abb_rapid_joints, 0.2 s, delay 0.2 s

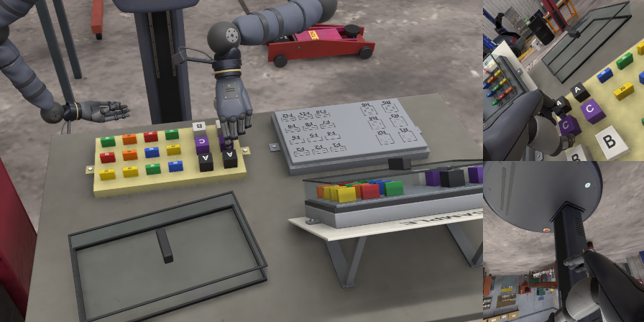R joints 0 53 -84 74 -29 54 -128, 60 -171 604, 5 98 20, -57 19 -80, 96, tips 15 -12 123, 21 106 124, 4 106 125, -13 107 122, -28 104 102. L joints 71 33 -77 99 40 -77 65, 609 102 911, 4 0 -100, -100 3 -4, 15, tips 15 -26 125, 15 -69 126, 6 -43 74, -10 -40 66, -21 -39 59. Torso joints 666. Base. Camera 1436 -36 1666, -70 15 -70, 20 98 0
T_ROB_R: MoveAbsJ [-0.5,52.9,-84.0,74.3,-28.7,53.7,-128.1], vmax, fine, tool0;
T_ROB_R: g_MoveTo 96.0;
T_ROB_R: Set_thumb [15.0,-12.0,123.1];
T_ROB_R: Set_index [21.1,105.7,124.2];
T_ROB_R: Set_middle [4.0,106.3,125.3];
T_ROB_R: Set_ring [-12.5,106.7,121.6];
T_ROB_R: Set_little [-28.2,104.4,102.2];
T_ROB_L: MoveAbsJ [71.3,33.1,-76.6,99.4,40.0,-77.3,64.6], vmax, fine, tool0;
T_ROB_L: g_MoveTo 14.6;
T_ROB_L: Set_thumb [15.3,-26.4,125.0];
T_ROB_L: Set_index [15.2,-68.6,125.9];
T_ROB_L: Set_middle [6.1,-43.4,74.3];
T_ROB_L: Set_ring [-10.0,-39.9,65.6];
T_ROB_L: Set_little [-21.5,-39.0,59.2];
Set_torso [666.1];
Set_base [0.0,0.0,0.0];

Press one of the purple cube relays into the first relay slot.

T_ROB_R: MoveAbsJ [-0.5,52.9,-83.9,74.3,-28.7,53.8,-128.2], vmax, fine, tool0;
T_ROB_L: MoveAbsJ [72.0,33.1,-76.1,99.8,40.9,-78.2,64.3], vmax, fine, tool0;
T_ROB_L: g_MoveTo 0.0;
T_ROB_L: Set_thumb [18.2,-60.8,110.7];
T_ROB_L: Set_index [20.4,-34.6,111.7];
T_ROB_L: Set_middle [6.1,-43.4,71.3];
T_ROB_L: Set_ring [-10.0,-39.9,62.6];
T_ROB_L: Set_little [-20.5,-39.0,56.2];
